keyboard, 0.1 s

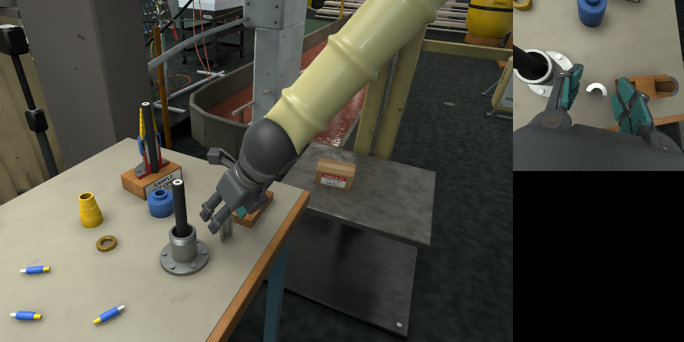R -47 444 548, -34 86 37, 72 -1 69, 60. Camera 513, 2 53 85, 100 -4 0

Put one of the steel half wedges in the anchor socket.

> x40
